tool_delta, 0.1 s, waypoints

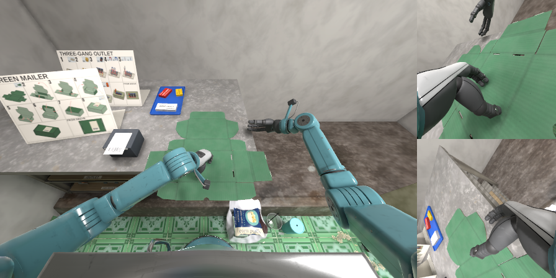R 202 469 478, -96 15 22, 24 84 49, 77, tips 15 1 124, 21 92 125, 4 93 125. L -18 525 275, 1 100 0, -45 0 -89, 66, tips 15 -6 124, 21 -88 125, 4 -87 125. Base. Head 0 50. Camera 1392, 0 77 64, 100 0 0

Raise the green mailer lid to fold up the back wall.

R516511509504527520499i500500500m500500499 L499501503499500500505t500504499i500500500m500496501 B500500500 E501501
